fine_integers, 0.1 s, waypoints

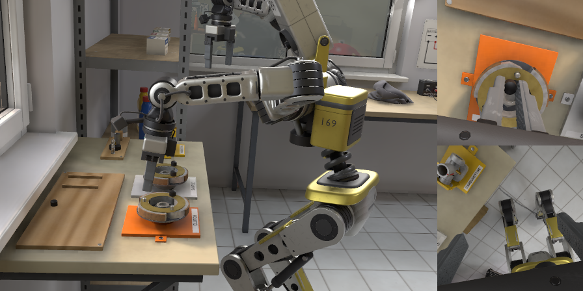R 336 60 284, 0 0 -100, 0 -100 0, 110. L 140 627 90, 12 9 -99, 60 -80 0, 15. Base. Camera -495 1371 502, 50 -81 -31, -84 -54 7
33642,6025,28435,-31415,0,22,11000,14049,62707,9028,-29302,-9814,-2146,1488,0,0,0

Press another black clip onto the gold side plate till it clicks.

33602,6004,28439,-31412,0,3,11000,11023,62033,8859,-29288,-9796,-2077,0,-10,-6,0
